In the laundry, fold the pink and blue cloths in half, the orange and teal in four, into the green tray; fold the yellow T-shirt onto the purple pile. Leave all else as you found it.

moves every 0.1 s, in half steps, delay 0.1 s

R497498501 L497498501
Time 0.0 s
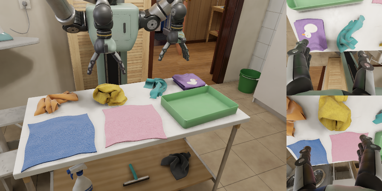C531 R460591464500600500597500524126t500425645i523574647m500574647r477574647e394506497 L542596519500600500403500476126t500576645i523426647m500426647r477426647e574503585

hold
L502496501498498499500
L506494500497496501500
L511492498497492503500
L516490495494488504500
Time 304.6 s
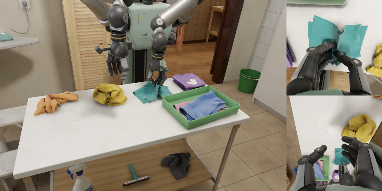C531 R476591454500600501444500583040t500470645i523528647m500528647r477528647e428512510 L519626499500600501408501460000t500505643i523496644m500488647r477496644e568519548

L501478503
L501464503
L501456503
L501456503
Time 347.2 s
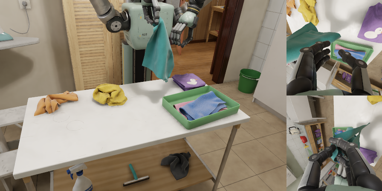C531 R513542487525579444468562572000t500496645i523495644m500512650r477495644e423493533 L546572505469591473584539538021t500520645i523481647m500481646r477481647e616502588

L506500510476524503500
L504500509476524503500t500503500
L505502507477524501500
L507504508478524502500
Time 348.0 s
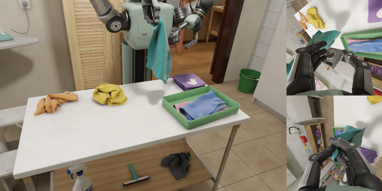C531 R513542487525579444468562572000t500496645i523495644m500512650r477495644e423493533 L549573508451577459587548487040t500530645i523472647m500472646r477472647e631513599

L503506506476524503500e526530519
L503508506478524504500
R499500502 L504510505478524502500
L504510505477524501500
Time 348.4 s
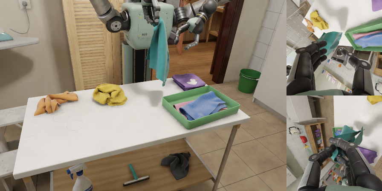C531 R513542487525579444469562572000t500496645i523495644m500512650r477495644e423493533 L549574509442569456581545463040t500530645i523472647m500472646r477472647e636519604

L503512506476524503500
L502512505478524504500
L503514504478524502500
L503516504477524501500
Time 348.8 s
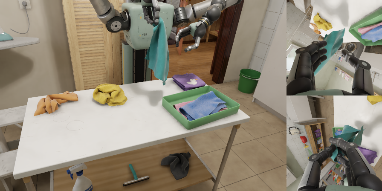C531 R513542487525579444468562572000t500496645i523495644m500512650r477495644e423493533 L550577510432560457571538441040t500530645i523472647m500472646r477472647e641526607

L502518505477524501500
L503518504478524502500
L501520503478524504500
L501522503476524503500e506520494
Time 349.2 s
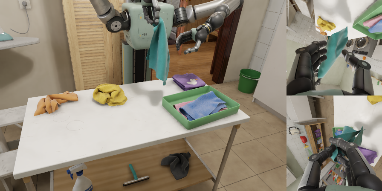C531 R513542487525579444468562572000t500496645i523495644m500512650r477495644e423493533 L550580511424552461558527423040t500530645i523472647m500472646r477472647e643533607

L501522503477524501500
L501524503477524501500
L502528501478524504500
L500528500478524502500
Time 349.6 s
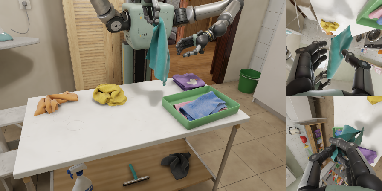C531 R513542487525579444468562572000t500496645i523495644m500512650r477495644e423493533 L550585511416544467542513410040t500530645i523472647m500472646r477472647e644537605

L499522502481518501500
L499516502487512502500
L498508504495508502500
L499502502498502499500
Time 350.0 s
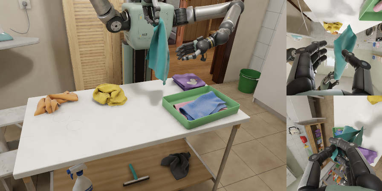C531 R513542487525579444468562572000t500496645i523495644m500512650r477495644e423493533 L550590511411538474528501404040t500530645i523472647m500472646r477472647e644541602

hold
hold
hold
hold
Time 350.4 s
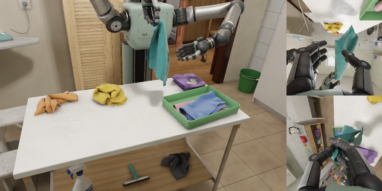C531 R513542487525579444468562572000t500496645i523495644m500512650r477495644e423493533 L550591511411538475527500404040t500530645i523472647m500472646r477472647e644541601

L497498501
L496496498
hold
L497498501
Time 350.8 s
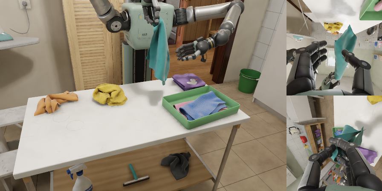C531 R513542487525579444468562572000t500496645i523495644m500512650r477495644e423493533 L550591511411538475527500404040t500530645i523472647m500472646r477472647e644541601

hold
hold
hold
hold
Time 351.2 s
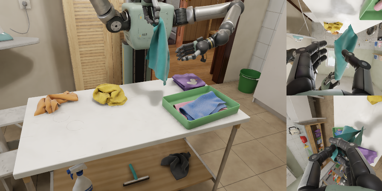C531 R513542487525579444468562572000t500496645i523495644m500512650r477495644e423493533 L550591511411538475527500404040t500530645i523472647m500472646r477472647e644541601

hold
hold
hold
hold
hold
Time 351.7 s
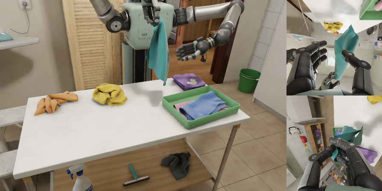C531 R513542487525579444468562572000t500496645i523495644m500512650r477495644e423493533 L550591511411538475527500404040t500530645i523472647m500472646r477472647e644541601

hold
hold
hold
hold
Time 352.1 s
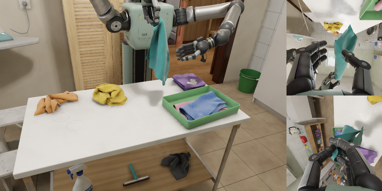C531 R513542487525579444468562572000t500496645i523495644m500512650r477495644e423493533 L550591511411538475527500404040t500530645i523472647m500472646r477472647e644541601

hold
hold
hold
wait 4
R496500500501504498500 L495500502500498500500
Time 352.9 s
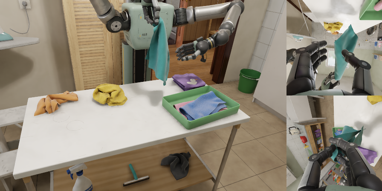C531 R513542487525579444468562572000t500496645i523495644m500512650r477495644e423493533 L550591511411538475527500404040t500530645i523472647m500472646r477472647e644541601

R493500496504510497500 L493500501500494500500
R490502493505516496500 L488498501500490500500
R489504492506520494500e506494506 L487498500501488498500
R487502491506520492500e503488515 L485498499501486498500
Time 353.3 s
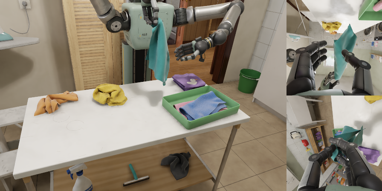C531 R512543486522580444477560576000t500496645i523495644m500512650r477495644e424493532 L548591510412538470532500405040t500530645i523472647m500472646r477472647e644541601

R487502491506522492500e504492509 L484496500500486500500
R487502491506522492500e508498498 L484498500500486500500
R488504489506522492500e508500493 L485498499501488498500
R489504487506522492500e508500493 L483498498499488497500
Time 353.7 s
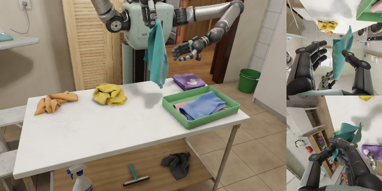C531 R509543483518581445493557582000t500496645i523495644m500512650r477495644e424491534 L546591510416539461542501409040t500530645i523472647m500472646r477472647e645541602

R488504489506522492500 L482500499500486500500
R490502490506520492500 L484500500500486500500
R490502490506520492500e507494504 L485498499501486498500
R488504489508522493500e509488514 L482498499501486498500
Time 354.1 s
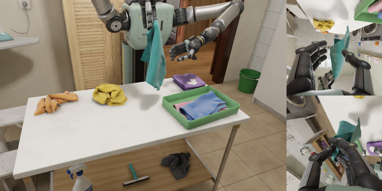C531 R507545480514583447510552585000t500497644i523495644m500512650r477495644e426492533 L542591509421539453551501414040t500530645i523472647m500472646r477472647e644541602

R488502489506522492500e510492507 L482498499500486500500
R490502490506522492500 L485498499500486500500
R490504490506520492500 L485498499501486498500
R491504488506520492500 L483498498501486498500e491486484
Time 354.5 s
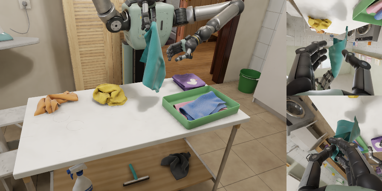C531 R505546478511586450528546584000t500497644i523495644m500512650r477495644e427490534 L539591508427540445560501420040t500530645i523472647m500472646r477472647e644540600

R491502488506522492500 L480498499498488499500e490486481
R490502490506522492500 L482498499498488499500
R490502490506522494500 L482500499501486498500
R491502488504522493500e512494502 L483498498501486498500
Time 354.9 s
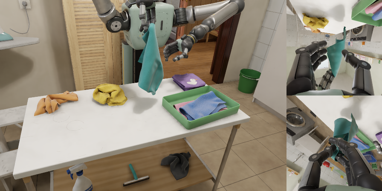C531 R503547475508588453544539581000t500497644i523495644m500512650r477495644e428491533 L536591507433541438568500427040t500530645i523472647m500472646r477472647e642537597

R492502489504522493500e514488512 L482498499500488500500
R491502491503522495500e514492508 L482498499500488500500
R492502489501522494500 L483500498500488500500
R491502488501522494500 L483500498500488500500
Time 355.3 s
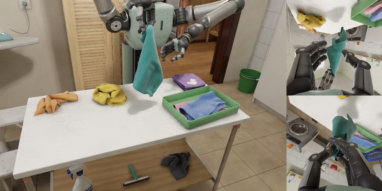C531 R501548472504589454559535573000t500497644i523495644m500512650r477495644e431489534 L532591506439541432575500434040t500530645i523472647m500472646r477472647e639534592

R491502488503522495500 L481500497500490500500t500499500
R492502489503522495500 L481500497500490500500i500501500
R492504489501524494500 L482500495500488500500
R492502489501524494500 L482500495500488500500
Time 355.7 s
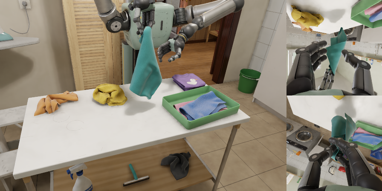C531 R499549469500590456572530562000t500497644i523495644m500512650r477495644e433489532 L529591505445541427580500440039t500529645i523472647m500472646r477472647e635532585

R492502489501522494500e515494501 L481500497501488498500i500501500m500501500r500501500
R492502489504522493500e517494502 L481500497500488500500
R492500489504522493500 L481500497500488500500
R493502487501524494500 L481500497500488500500e457468466
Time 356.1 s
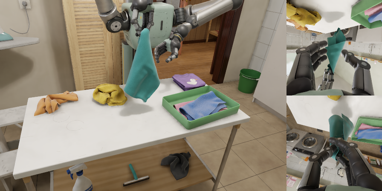C531 R498549466498591458582526551000t500497644i523495644m500512650r477495644e436489532 L525591504451542423585500447038t500529645i523473647m500473646r477473647e629528578

R493504487501522494500e518498496 L482500495500488500500e453466466
R492502489501522494500e517498498 L480502494501488498500t500499500e450470466
R494500490501522494500e517502493 L480500494501488498500
R494502490503524495500 L482500495500488500500
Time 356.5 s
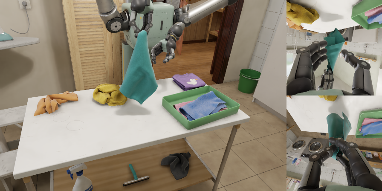C531 R496550463494592460592520534000t500498644i523495644m500512650r477495644e438489531 L521592502460542419589500455038t500529645i523473647m500473646r477473647e619521571

R495502488503522495500 L482500495500488500500t500499500i500501500m500501500r500501500
R495502488501522494500e518498496 L482502495500488500500
R495502488501524494500e520494504 L480500496500488500500
R494500490502522492500e522496498 L480500496500488500500
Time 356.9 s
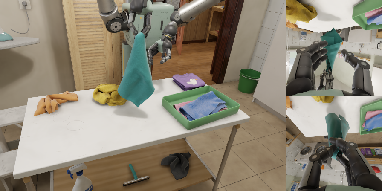C531 R495551459492593464597515517000t500498644i523495644m500512650r477495644e442489530 L518593500467542416593500463036t500528645i523474647m500474646r477474647e606515564

R494500490504522493500 L482500495500488500500
R496500491502518496500 L486500497500488500500
R499500493499512497500 L492500498500492500500e453484491
R500498500499506497500 L496498500e477492497
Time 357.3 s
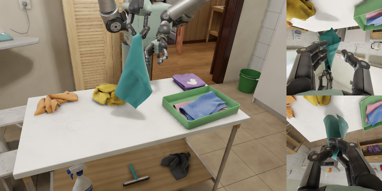C531 R494552457491594467599511503000t500498644i523495644m500512650r477495644e445489529 L514593498474542413596500471036t500528645i523474647m500474646r477474647e592511559

L498498504e494500499
Le501504498
hold
hold
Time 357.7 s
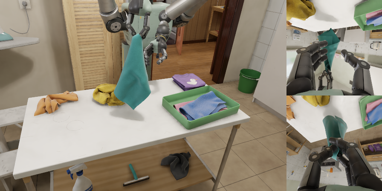C531 R494552457491594467599510502000t500498644i523495644m500512650r477495644e445489529 L514593498474542413596500472036t500528645i523474647m500474646r477474647e588509559

hold
R501500503 L503500504
hold
R501498503 L502500505
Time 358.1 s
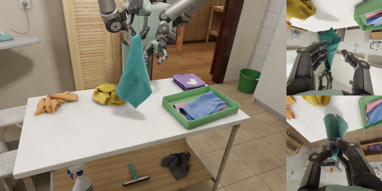C531 R494552456491594467599510502000t500498644i523495644m500512650r477495644e445489529 L514593498474542413596500472036t500528645i523474647m500474646r477474647e589509559

hold
hold
L501498503
R501498503
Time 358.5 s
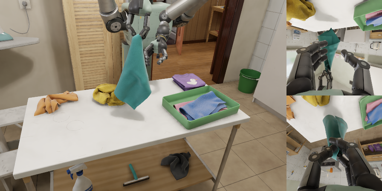C531 R494552456491594467599510502000t500498644i523495644m500512650r477495644e445489529 L514593498474542413596500472036t500528645i523474647m500474646r477474647e589509559

hold
hold
hold
hold
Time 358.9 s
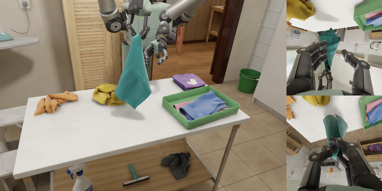C531 R494552456491594467599510502000t500498644i523495644m500512650r477495644e445489529 L514593498474542413596500472036t500528645i523474647m500474646r477474647e589509559

hold
hold
hold
hold
